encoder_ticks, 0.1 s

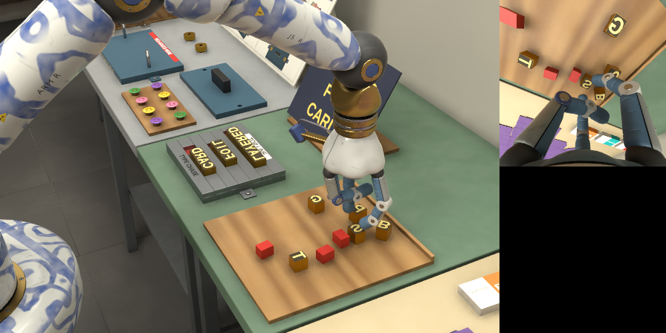R joints 35 44 7 81 -5 56 -4, 530 -278 51, 0 1 -100, 92 -39 -1, 36, tips 0 29 103, 21 12 147, -21 12 147. Torso joints 539. Base. Camera -186 -734 689, 62 56 -54, 65 -76 -4
2446,2554,2123,2964,1990,2682,1998,36,0,29,103,21,12,147,-21,12,147,539,0,0,2048

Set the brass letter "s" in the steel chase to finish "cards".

2443,2555,2118,2965,1990,2676,2007,36,0,28,102,21,12,146,-22,13,147,539,0,0,2048
